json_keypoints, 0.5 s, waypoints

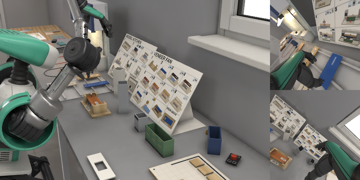R 428 50 405, 0 0 -100, 100 0 0, 96, tips 15 -12 123, 21 106 124, 4 106 125, -13 107 122, -28 104 102. L 527 496 81, 1 -1 -100, -49 -87 0, 61, tips 15 -9 125, 23 -84 125, 6 -85 125, -10 -40 66, -22 -39 59. Base. Camera 16 -1181 685, 40 83 -38, 90 -44 -1
{"right": {"points": [428.4, 49.7, 525.5, 370.2, 49.6, 405.6, 486.2, 49.6, 405.4], "thumb": [14.9, -12.0, 123.1], "index": [21.1, 105.6, 124.2], "middle": [3.9, 106.3, 125.3], "ring": [-12.6, 106.7, 121.6], "little": [-28.2, 104.4, 102.2]}, "left": {"points": [526.0, 497.3, 200.9, 507.0, 461.2, 81.1, 546.5, 531.3, 80.7], "thumb": [15.5, -8.9, 124.6], "index": [23.4, -84.3, 125.2], "middle": [6.3, -84.5, 125.1], "ring": [-10.1, -40.0, 65.9], "little": [-21.7, -39.4, 59.5]}, "base": [0.0, 0.0, 0.000]}

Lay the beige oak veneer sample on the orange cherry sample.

{"right": {"points": [428.4, 49.5, 524.8, 370.0, 49.4, 405.0, 486.0, 49.4, 404.7]}, "left": {"points": [556.5, 621.1, 176.2, 554.9, 582.3, 55.7, 560.1, 662.9, 56.7], "thumb": [15.4, -9.2, 124.6], "index": [23.4, -84.4, 125.2], "middle": [6.3, -84.7, 125.1], "ring": [-10.1, -39.8, 66.3], "little": [-20.7, -38.8, 59.6]}, "base": [0.1, 0.0, 0.000]}
